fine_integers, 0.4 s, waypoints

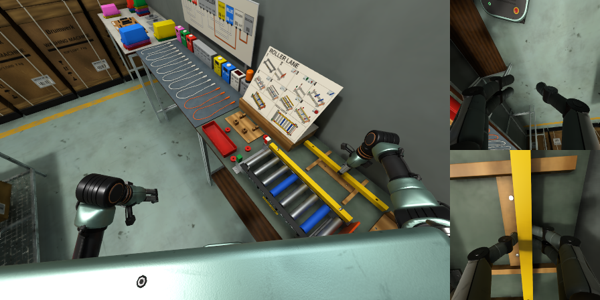R 430 -589 26, 0 0 -100, 50 -87 0, 16, tips 0 -17 145, 12 16 146, -12 16 146. L 331 269 130, 21 0 -98, -15 99 -3, 36, tips 0 27 145, 12 -26 146, -12 -26 147. Base. Camera 123 -7 731, 55 -4 -83, -8 -100 0
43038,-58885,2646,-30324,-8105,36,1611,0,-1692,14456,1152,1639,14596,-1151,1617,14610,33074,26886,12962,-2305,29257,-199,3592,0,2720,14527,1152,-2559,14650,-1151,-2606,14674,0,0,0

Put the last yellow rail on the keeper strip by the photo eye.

43052,-58938,6117,-30327,-8108,30,111,0,1422,12614,1152,-918,13424,-1151,-1086,13306,33113,26902,12949,-2177,29259,-225,3548,0,2728,14524,1152,-2616,14643,-1152,-2606,14663,-78,49,-1
